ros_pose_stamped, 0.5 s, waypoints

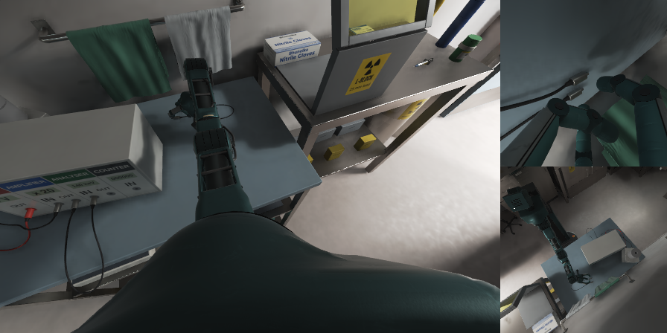R 717 137 39, 38 67 -64, 32 56 77, 39, tips 0 29 106, 24 14 152, -24 14 152. Base. Camera 96 -15 574, 50 -11 -86, -22 -98 0
pose: {position: {x: 0.7174, y: 0.1369, z: 0.0388}, orientation: {x: 0.234, y: 0.876, z: 0.409, w: 0.107}}
gripper: {position: 0.0393}
thumb: {thumb_x: 0.0000, thumb_y: 0.0293, thumb_z: 0.1064}
index: {index_x: 0.0238, index_y: 0.0137, index_z: 0.1524}
middle: {middle_x: -0.0235, middle_y: 0.0136, middle_z: 0.1523}
base: {forward: 0.0000, left: 0.0000, turn_left: 0.000}

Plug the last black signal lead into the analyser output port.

pose: {position: {x: 0.7240, y: 0.1455, z: 0.0041}, orientation: {x: 0.238, y: 0.875, z: 0.408, w: 0.109}}
thumb: {thumb_x: 0.0000, thumb_y: 0.0291, thumb_z: 0.1058}
index: {index_x: 0.0237, index_y: 0.0140, index_z: 0.1524}
middle: {middle_x: -0.0235, middle_y: 0.0138, middle_z: 0.1522}
